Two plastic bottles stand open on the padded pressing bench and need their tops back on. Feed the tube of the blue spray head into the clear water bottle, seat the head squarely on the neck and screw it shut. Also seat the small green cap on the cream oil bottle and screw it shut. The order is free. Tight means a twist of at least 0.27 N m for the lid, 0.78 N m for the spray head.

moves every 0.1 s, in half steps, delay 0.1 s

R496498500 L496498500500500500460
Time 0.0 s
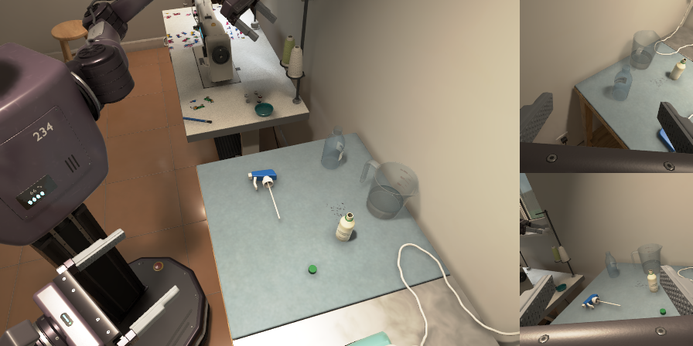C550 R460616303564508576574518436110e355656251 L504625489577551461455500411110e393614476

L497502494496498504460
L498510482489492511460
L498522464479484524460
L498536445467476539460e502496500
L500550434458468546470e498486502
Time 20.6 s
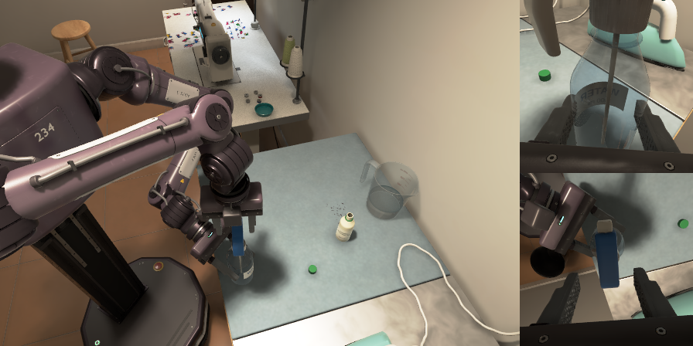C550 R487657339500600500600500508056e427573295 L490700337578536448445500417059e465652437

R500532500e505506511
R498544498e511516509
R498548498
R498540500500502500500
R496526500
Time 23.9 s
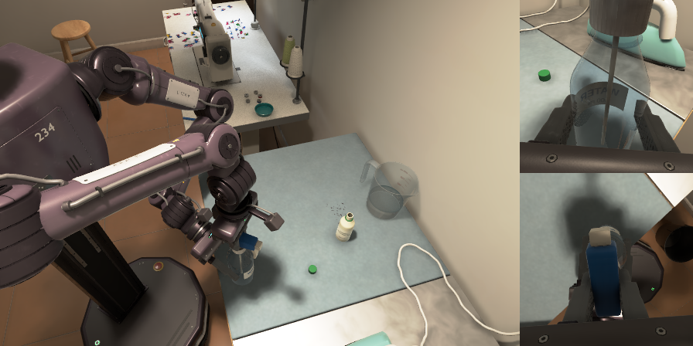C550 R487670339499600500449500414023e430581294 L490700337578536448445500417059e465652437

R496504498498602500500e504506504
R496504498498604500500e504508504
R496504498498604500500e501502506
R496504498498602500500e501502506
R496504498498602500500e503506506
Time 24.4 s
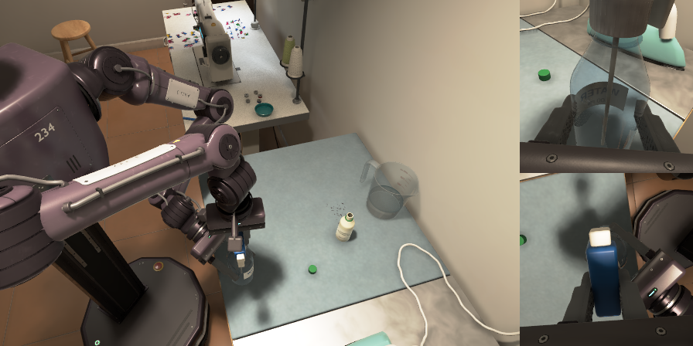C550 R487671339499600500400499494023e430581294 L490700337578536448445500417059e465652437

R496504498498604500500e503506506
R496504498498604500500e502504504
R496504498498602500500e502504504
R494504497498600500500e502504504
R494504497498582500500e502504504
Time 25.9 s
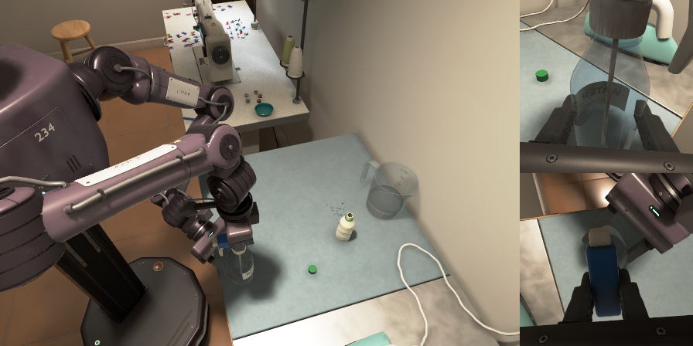C550 R487671339500600500478500597023e431582294 L490700337576536447443500418059e466651438

R496502500
hold
hold
hold
R496496500
R496488500e497490506
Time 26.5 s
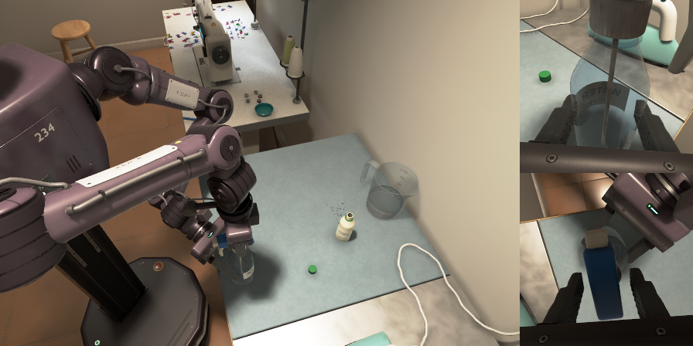C550 R487671339499600500480500598048e431583294 L490699337578535449445500417059e465653436

R496478498e493476507
R496462498500496498500e489466509
R498450498500490496497e485464504 L498498500
R503452494501474492500 L505498511
R509462493501454488500 L513498524500498500500
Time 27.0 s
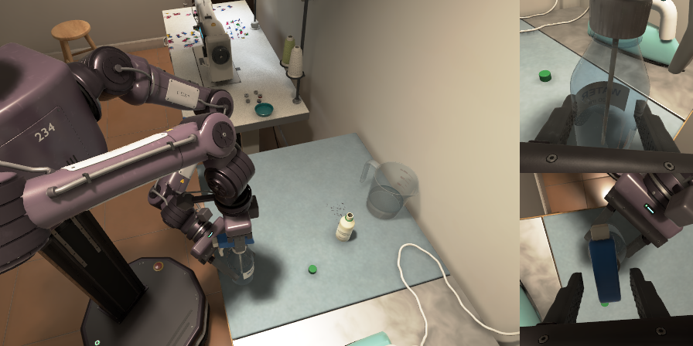C550 R487664339501600500477500597048e428575295 L490700337578536448445500417059e465653437

R513478491500434484500 L527498543500496500500
R515490490498422480500 L543498563500496500500
R518494488495418475500e479474475 L552498576500496500500
R517496490493416475500e478474479 L557498585500494500500
R517498490489416475500e482480482 L556498587500494500500
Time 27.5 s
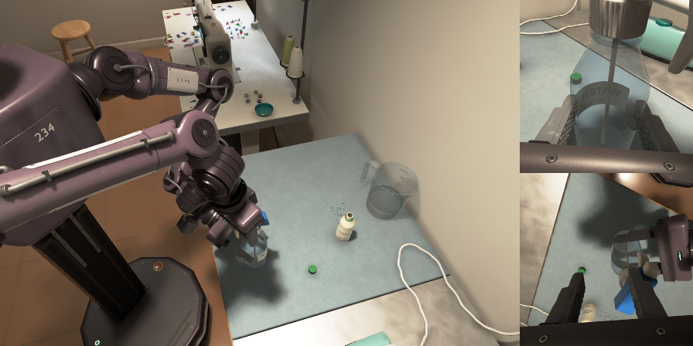C550 R492658337517599504425510565045e423568289 L500700351580536451448500415059e465641448

R519502490485418472500e485484486 L557498585500494500500
R525518493481418472500e494492497 L559498585502494500500
R532538500479418469500e505504507 L558498587502494500500
R538560506475420469500 L558498587500494500500
R541576509471422469500e533548510 L558498587500494500500
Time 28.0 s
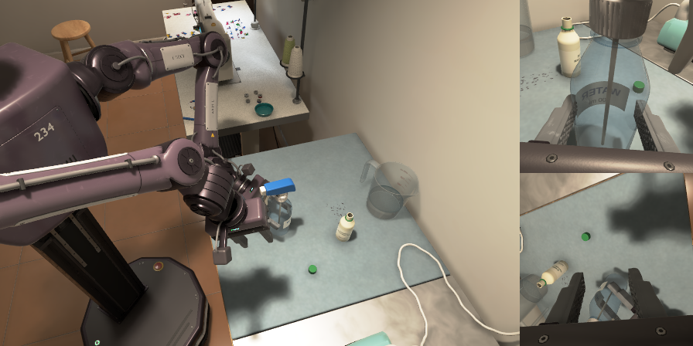C550 R499663335537593510408538489045e420564286 L517700375582536456453500412059e461624462

R545584511470424466500e541576493 L558498587500494500500
R545586509466426466500e540592486 L557498585500494498500
R543586509462428465500e535598490 L557498585502494498500
R543584511460430463500e531602495 L557498585502494500500
R543582511456432463500e524602501 L556496587500492500500
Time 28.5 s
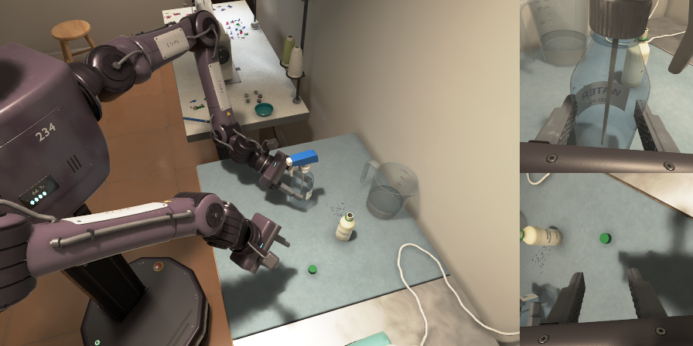C550 R512685338554583516456544422045e429583286 L535700400585536461458501409059e457614467

R543582511454434462500e519602510 L556496587
R539572511456442465500e513594514 L559498585500494500500
R531560510461452469500e504582515 L559498585500492500500
R521540506472466477500e502562514 L555496583500494498500
R510522503483480486500e499544506 L551500580502494498500
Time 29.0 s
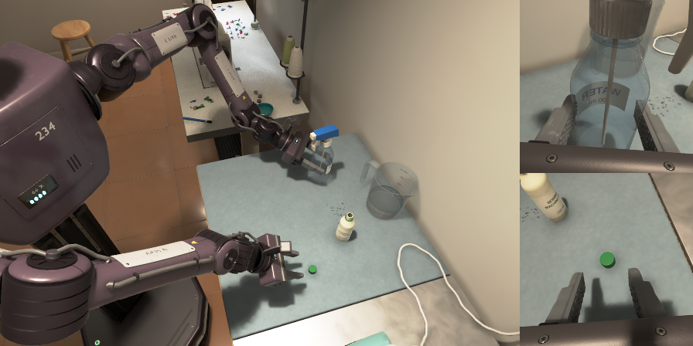C550 R524706341569570520519510402045e433608287 L552700424587536466463500407059e456611468

R502506502493492493500e500524504 L541504565
R498502500498498498500 L529510546500496500500
L515514526
L503516508
L498514502
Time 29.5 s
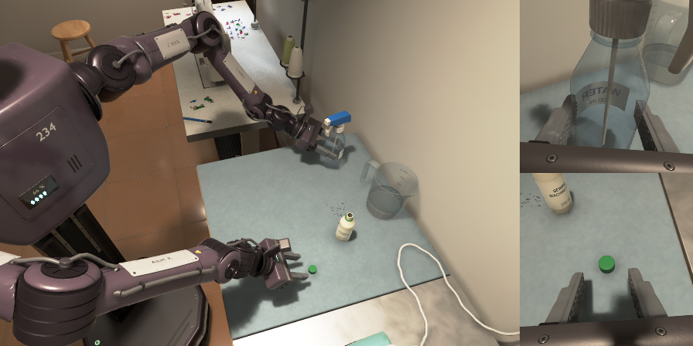C550 R526709342571567521528500404045e433613288 L563703440588536469467500406059e458615466

L496508500
hold
hold
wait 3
R496500498
hold
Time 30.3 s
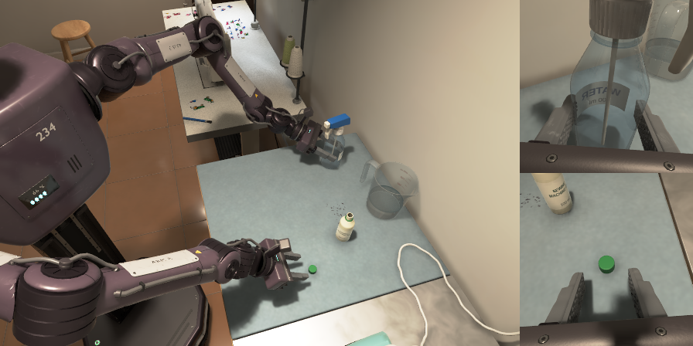C550 R526709342571567521528500404045e433613288 L563705440588536469467501406059e459617465

hold
R498496498
hold
L498498500500500500527
hold
hold
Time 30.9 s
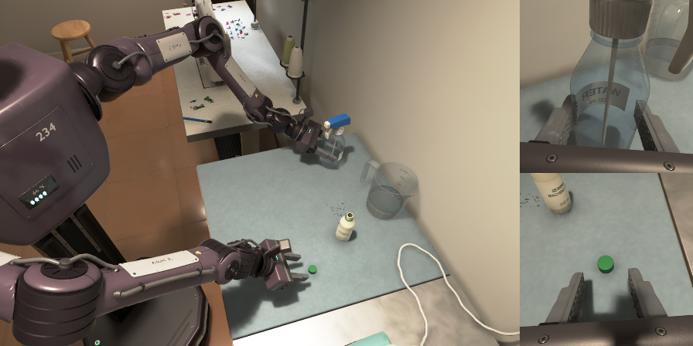C550 R526709341571567521528500404045e433613288 L563705440588536469467501406059e459618465

L496496498
hold
hold
L496496500
L488494503
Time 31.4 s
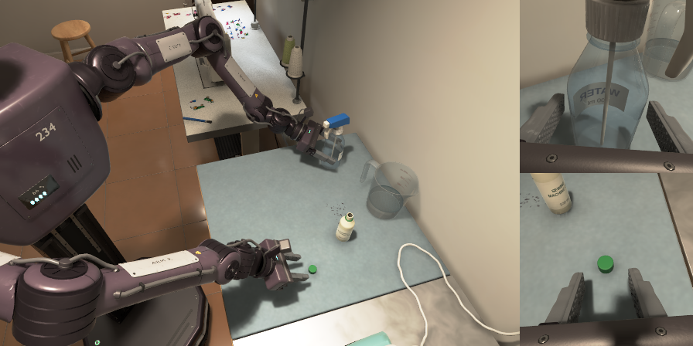C550 R526709341571567521528500404045e433613288 L563705440588536469467500406086e459617465

L477490505
R496498500 L460484512
L446476514500500500492
L433476504
L425482487
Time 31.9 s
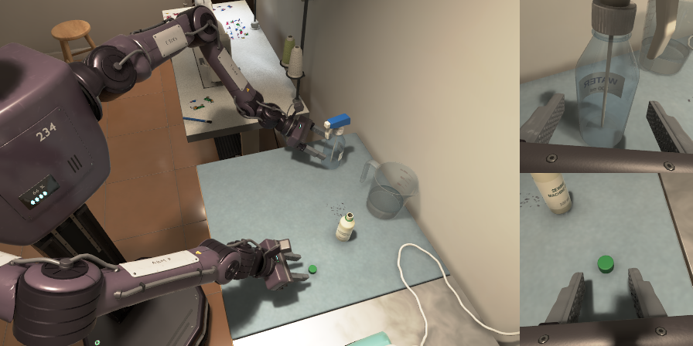C550 R526709341571567521528500404045e433613288 L554702443588536470467501406086e455612468

L419490468500502500500
L419496452
L433498438500502502500
L448500430
L473502418502502502500
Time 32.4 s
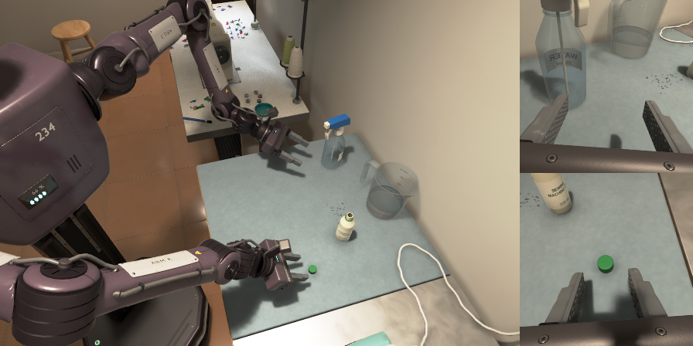C550 R526709341571567521528500404045e433613288 L534700431587538469466500406078e451605471

L496504411
L515502405500502502497
L526502400500502502497
L528500401
L528500401502502502500
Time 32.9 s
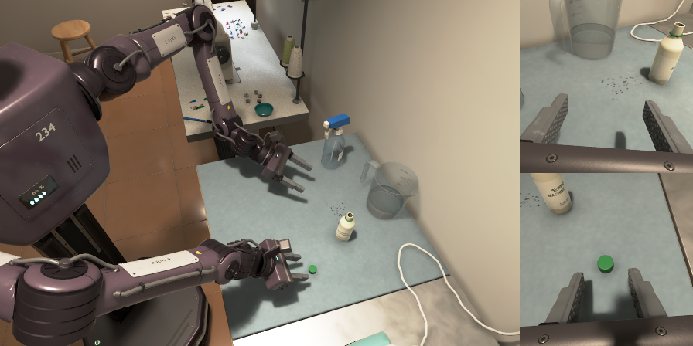C550 R526709341571567521528500404045e433613288 L536701405586539468465500406078e455611468

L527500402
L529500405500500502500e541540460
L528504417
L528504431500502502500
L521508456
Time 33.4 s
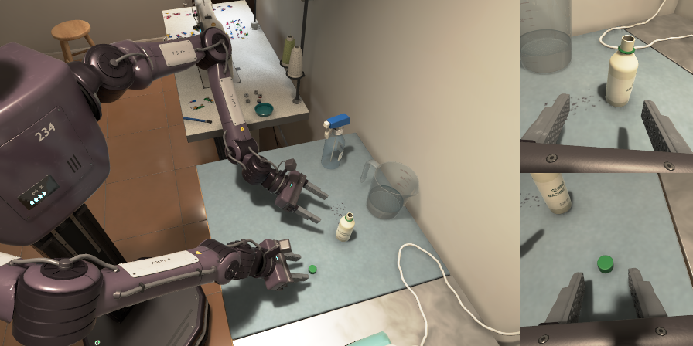C550 R526709341571567521528500404045e433613288 L544703380585541467464500407075e465623459

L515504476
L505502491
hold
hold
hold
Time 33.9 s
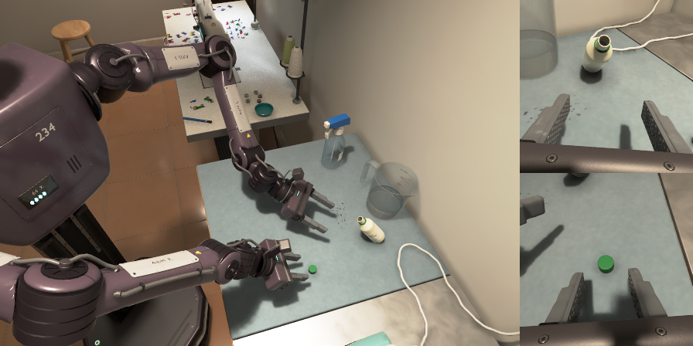C550 R526709341571567521528500404045e433613288 L548704375585542467464500407075e468626455

hold
hold
L502492498493494505492
L511486495482488512500
L521476490467480520500
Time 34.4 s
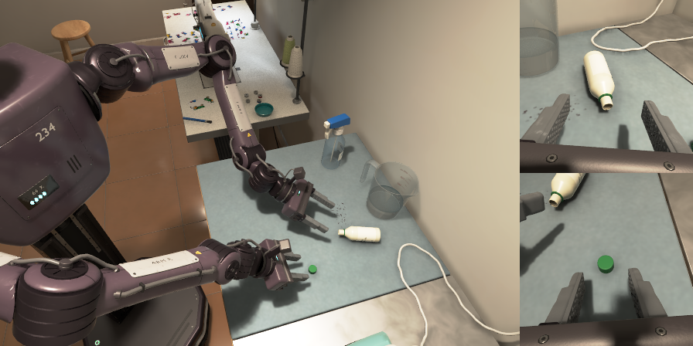C550 R526709341571567521528500404045e433613288 L548703375584543468467495406075e467626455

L529468489456470529500
L534466488447460538493
L534470488439454539500
L527482489439450539500
L519492492441448539500
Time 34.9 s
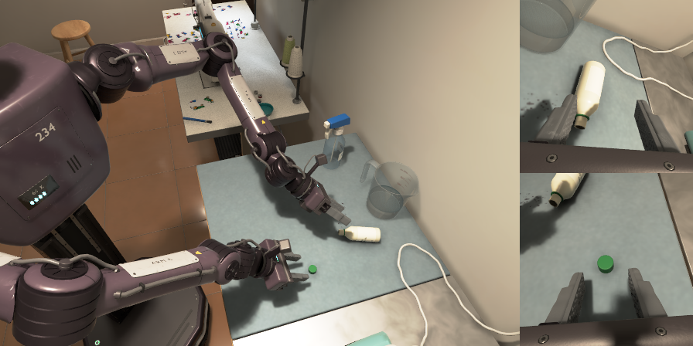C550 R526709341571567521528500404045e433613288 L558696372579555473508446416060e469624455

L513498495441446538500
L510504497443442538500
L510506497446440536500e518518470
L509504495446438534500
L511504495448436532500
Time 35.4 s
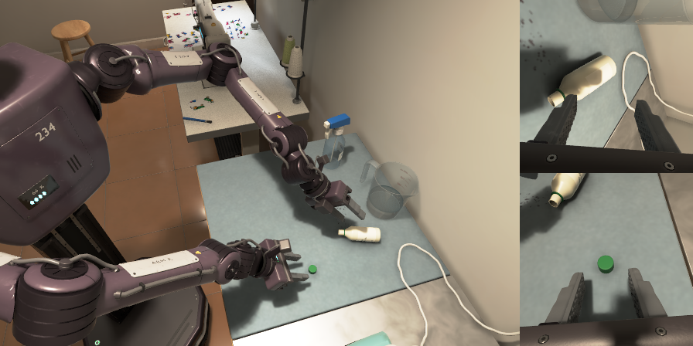C550 R526709341571567521528500404045e433613288 L562697371570569480564428474060e472628449

L508506497452434531500
L508504497454430529500
L509504495454428529500
L509506495457428527500
L506506499459428525500
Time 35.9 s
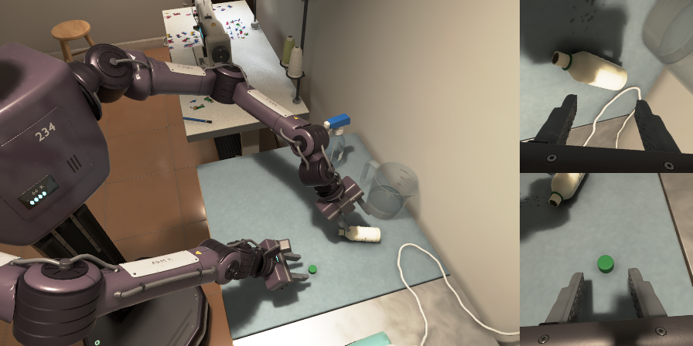C550 R526709341571567521528500404045e433613288 L566699370558581488573455551060e475636439

L504508500461424524500e516520446
L504510500465424522500
L502510498470430519500
L498510500474440515500
L498506502483458510500
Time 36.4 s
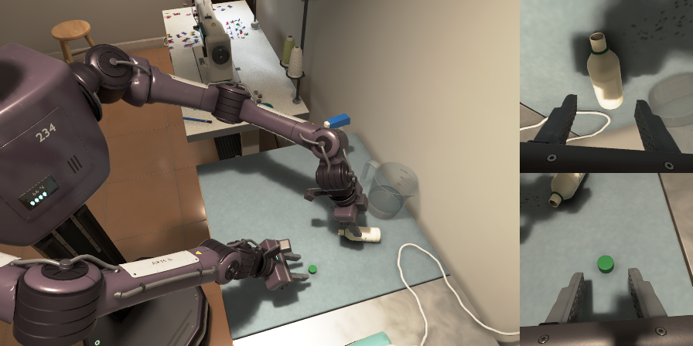C550 R526709341571567521528500404045e433613288 L567702369545589495525492596060e478642426

L498502502491474507500
hold
L496498498500496500500
L496498500
hold
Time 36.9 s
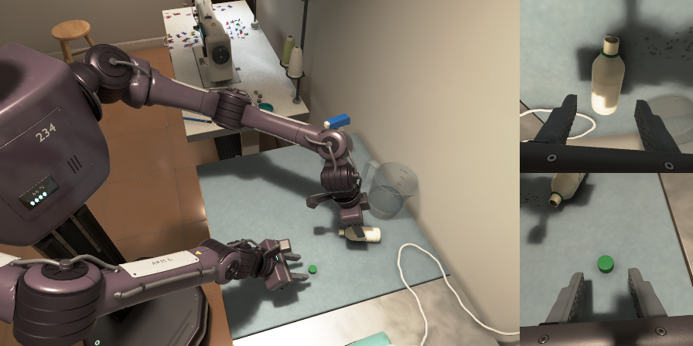C550 R526709341571567521528500404045e433613288 L567703370542591497508499600060e479643421

hold
hold
hold
L496496502
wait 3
R504504502 L500508498498502500500
R513510506e500530516 L508520497
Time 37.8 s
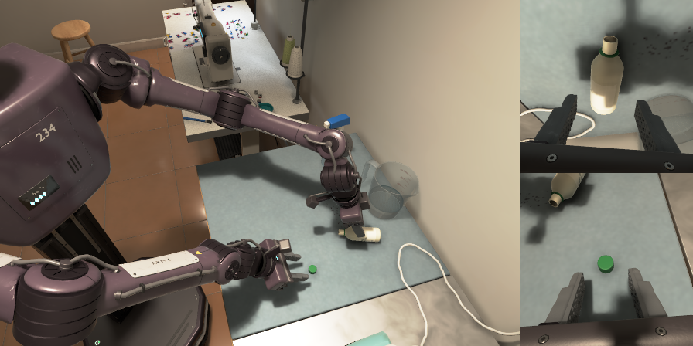C550 R527710341571567521528500404045e433613288 L568703370542591497508499600060e479643421

R523520509498500500500e497552522 L514534498
R527526509e495558530 L521542496
R525524507e494556534 L521546496
R521520506e492550533 L519540496498500498500
R514514504e493538527 L510530497
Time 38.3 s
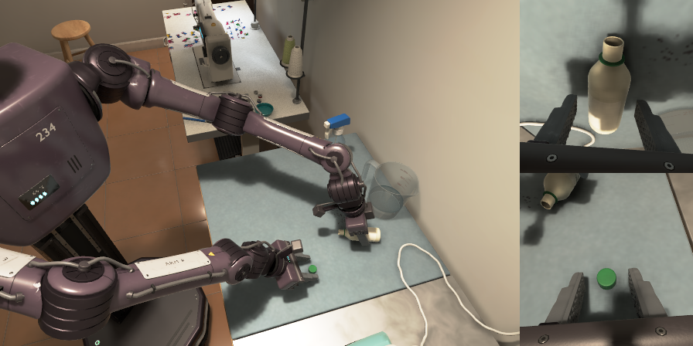C550 R534716344571567520528500404045e432624293 L573715369542591496509500600060e480644416

R506506503e495526522 L504518500
R500500500 L500506500
hold
hold
R496496498500500500492 L496496500500500500492
hold
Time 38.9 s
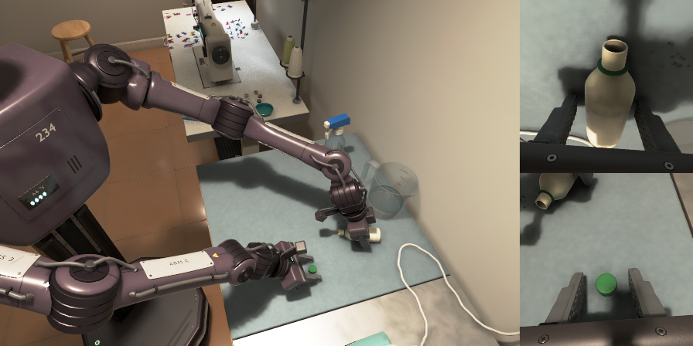C550 R536718344571567521528500404045e431629297 L575719369542591496509501600060e480644413

hold
R496498500
R496498500500500500492
hold
R496496500500500498492
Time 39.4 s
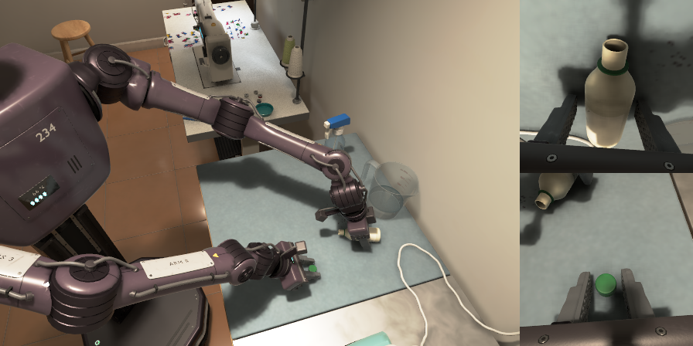C550 R536718344571567521528500404029e431629297 L575719369542591496509501600060e480644413

L496498500500500500492
R496498498500500500492
L494496499500500498492
hold
L496496502500500500492
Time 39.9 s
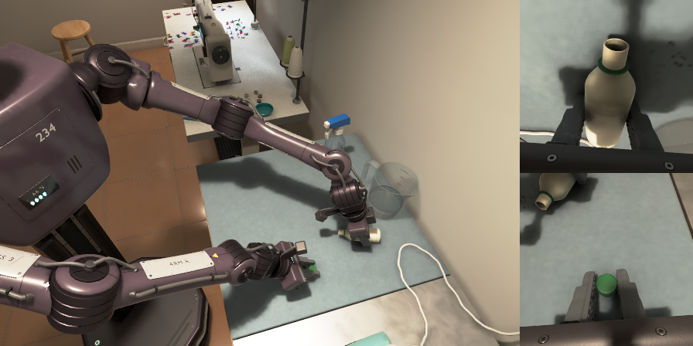C550 R536718344571567521528500404021e431629297 L575719369542590496509501600039e480644413

hold
hold
hold
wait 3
L496498498
hold
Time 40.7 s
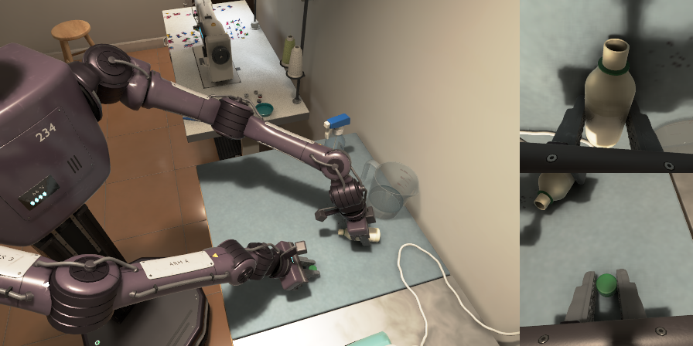C550 R536718344571567521528500404021e431629297 L575719369542591496509501600038e480644413

hold
hold
R492488497 L494488499
R485478494e499492478 L490476497504506500500
R473464489e495484453 L477468493510522499500
R460456483500498498500 L463466486516540498500
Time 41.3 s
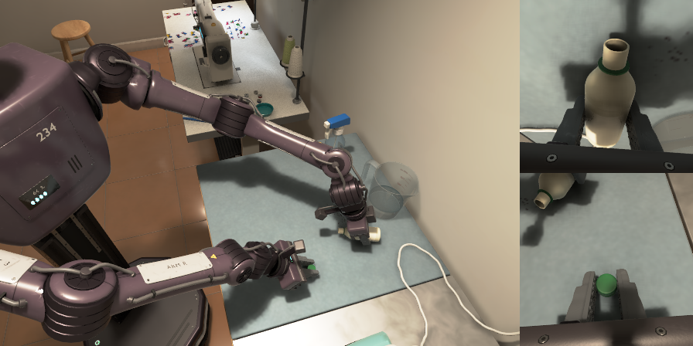C550 R534715344571567520528500404021e431628293 L574716368542591496513498599038e480644414

R450454478500496496500 L446472480524562499500
R444458475502496496500 L435480474530578497500
R441462471502494496500 L429488474535586496500
R439464469500494496500 L427490471537590496500
R439466469501494494500 L427490469535592494500
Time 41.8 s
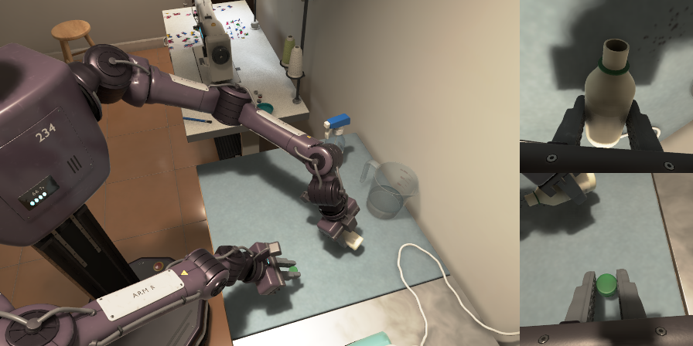C550 R520704337573564524532499405021e427618274 L558711362541591492572473565038e479642424

R441466471501494494500 L427490469533592492500
R441464471500494496500 L429492472533590490500e501480522
R439464471500494496500 L429492470530588485500e501478522
R439466469501496494500 L431494470525584479500
R439466469501496494500 L433494468519584474500
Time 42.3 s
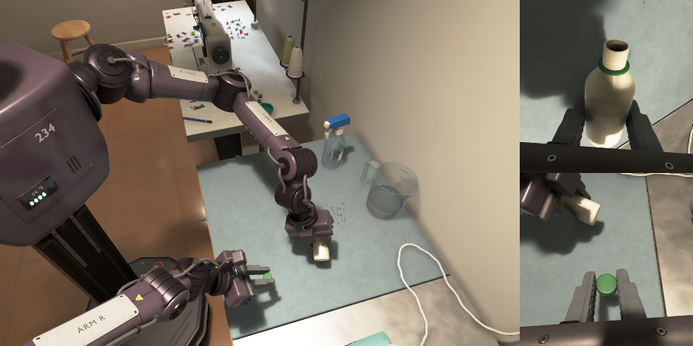C550 R503694329574561528537498407021e417608258 L539709354542589484587456478038e478637432

R439464471500494496500e446488447 L435496468516582468500
R439466471500494496500e441496449 L435496466513578461500
R443468473501494494500e441498455 L435496466515576457500
R450470478501494494500e440508459 L435494466517574454500
R465480488500494496500e457512473 L435496466518570450500
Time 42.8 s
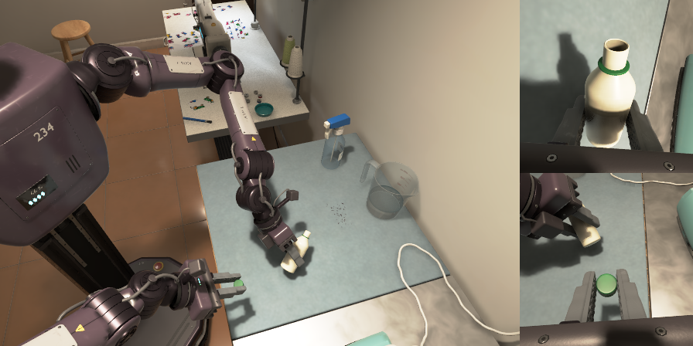C550 R487685321576557532541496409021e402604244 L521708345551577462528443422038e473632445

R482486500500496496500e481506488 L435494468519568444500
R498492514501496494500e506504501 L437494469519564440500
R507498525501494494500 L437494469521560438500
R511502527501494494500 L437494469521554436500
R513500528501496494500 L441494471521550436500
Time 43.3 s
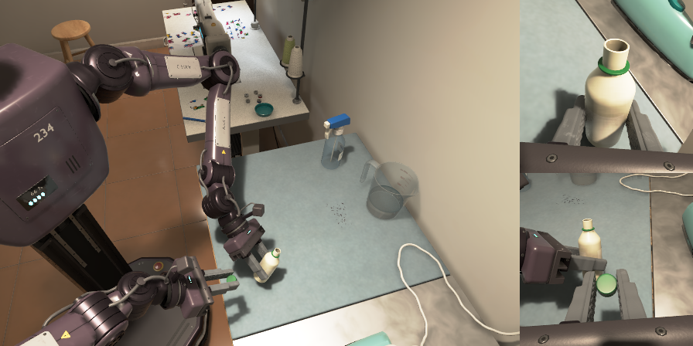C550 R485682324577553536546494411021e397606241 L503707336557557441451466420038e470633448

R511500527501496494500 L450500476518538446500
R511500527501496494500 L464508482513526459500
R511502525501496494500 L479516490507514477500
R509504525501494494500 L493518495501506490500
R510510521500494496500 L496514500
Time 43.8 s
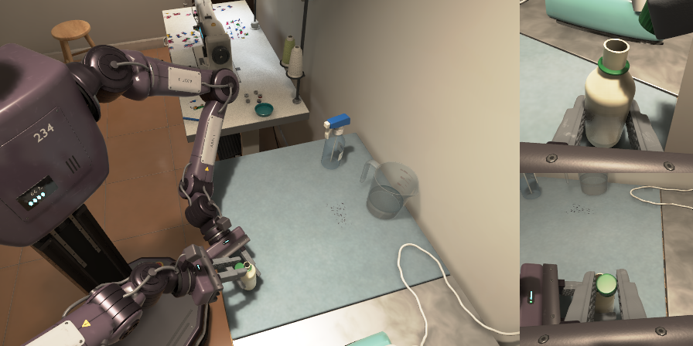C550 R489683331578549539549492413021e403610245 L493710332559542431424500435038e470641443

R508516517500496496500 L498510500
R505514509500498496500
R502512504
hold
hold
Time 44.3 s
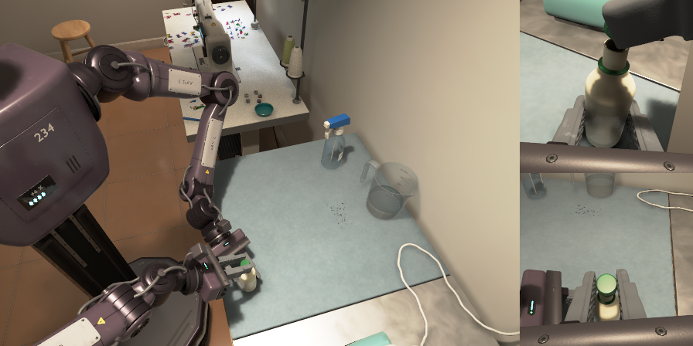C550 R492687335578547542551491414021e406614248 L493712332559542431424500435038e469643442

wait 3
L498500500
hold
L498498500
hold
hold
R496506502498500498500
R496512502496500496500
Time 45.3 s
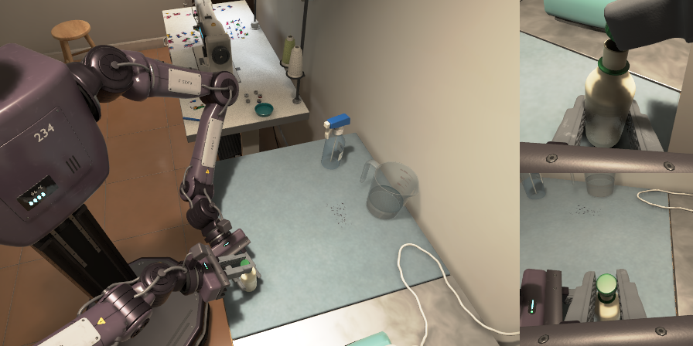C550 R492687335578547542551491414021e407614248 L494712332559542431424500435038e470643442

R496510502
R498506500500500502500
R502504500498500514500
R506502501495500526500
R504502500492500531500
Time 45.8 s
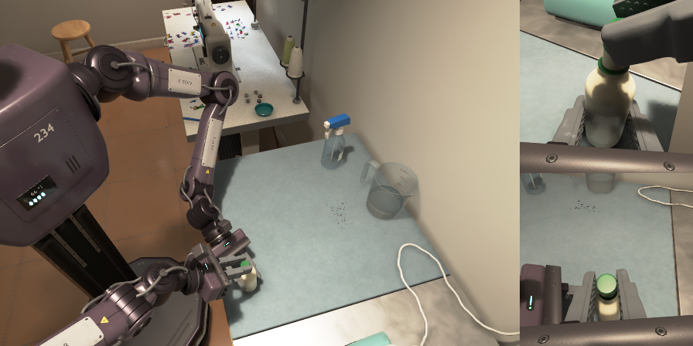C550 R492689335577550541551491415021e408614249 L494712332559542431424500435038e470643442

R502502500492500531500
R498508500494500519500
R494512499497500508500
R494508499
hold
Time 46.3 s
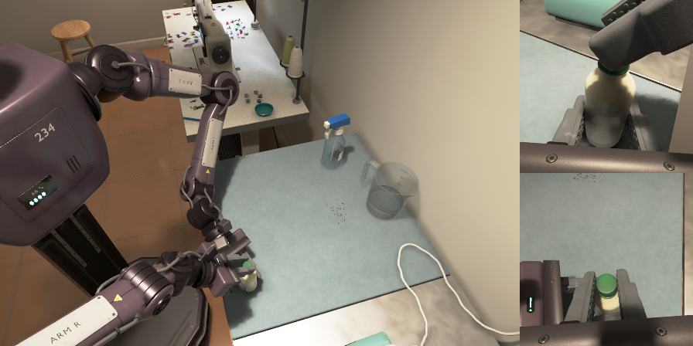C550 R493691336564567538553498415021e412609252 L494712332559542431424500435038e469643442

hold
L498496500
R496504498500500500522
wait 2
L498496500500500500500
hold
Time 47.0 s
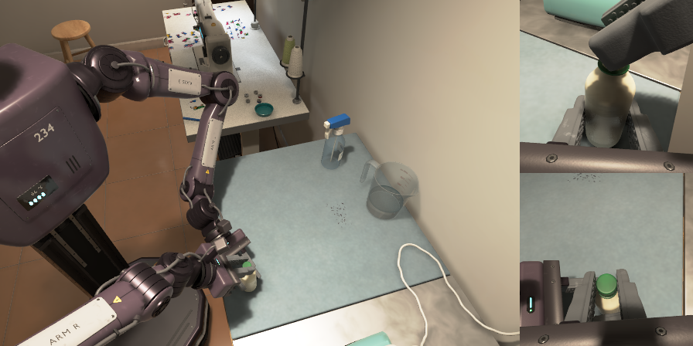C550 R493692335564566538552498415022e412609252 L494712332559542431424500435038e470643442

hold
hold
R494492497498500500500e504486502
R491484495494496499505e502478500
R489474495484488502500
